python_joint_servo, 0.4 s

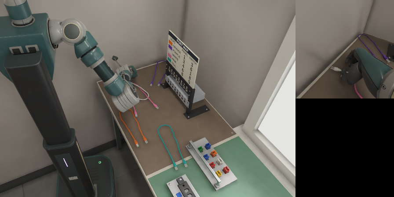R joints -35 30 11 105 8 -30 81, 363 -374 862, 44 33 -84, 58 -82 -3, 7, tips 17 31 107, 18 63 108, 6 43 74, -9 40 66, -21 39 60. Torso joints 880. Base. Camera -835 -306 1908, 67 -12 -73, -18 -98 0
arm.servo_j([-0.614, 0.515, 0.194, 1.830, 0.135, -0.517, 1.411])
arm.gripper.move(0.007)
arm.move_thumb(0.017, 0.031, 0.107)
arm.move_index(0.018, 0.063, 0.108)
arm.move_middle(0.006, 0.043, 0.074)
arm.move_ring(-0.009, 0.040, 0.066)
arm.move_little(-0.021, 0.039, 0.060)
torso.move(0.880)
base.move(0.000, 0.000, 0.000)

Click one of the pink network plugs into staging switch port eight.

arm.servo_j([-0.592, 0.499, 0.167, 1.783, 0.125, -0.476, 1.395])
